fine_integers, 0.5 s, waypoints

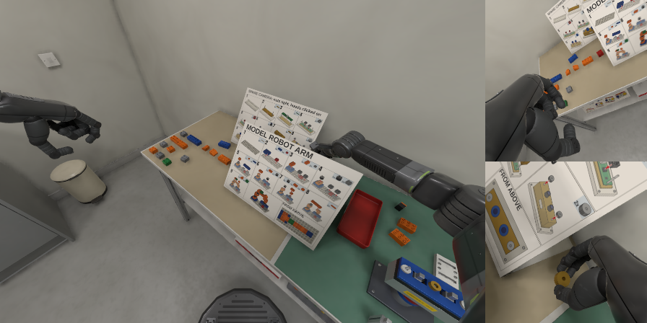R 615 -338 915, 0 0 -100, 100 -6 0, 17, tips 15 31 124, 24 63 126, 6 63 125, -10 40 58, -21 40 53. L 369 363 1214, 0 0 -100, -86 51 0, 15, tips 17 -26 107, 17 -68 108, 6 -43 74, -10 -40 66, -22 -39 59. Base. Head 0 45. Camera 74 1 1469, 71 0 -71, 0 -100 0
61519,-33844,91505,22901,21469,-5,1694,1512,3090,12418,2421,6298,12578,612,6271,12506,-954,3999,5847,-2112,3975,5282,36887,36252,121401,-15600,27267,-1,1511,1713,-2553,10667,1704,-6788,10820,650,-4340,7373,-1001,-4003,6593,-2171,-3940,5925,0,0,0,9,7844

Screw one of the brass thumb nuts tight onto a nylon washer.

61570,-33775,105210,22914,21495,-14,235,1586,4517,11968,2284,5528,12364,595,5625,12243,-1050,4172,5616,-2110,4072,5101,36892,36262,121397,-15591,27254,-8,1557,1708,-2510,10671,1683,-6785,10811,651,-4357,7325,-1004,-4008,6596,-2168,-3943,5918,3,-11,5,-4,7844
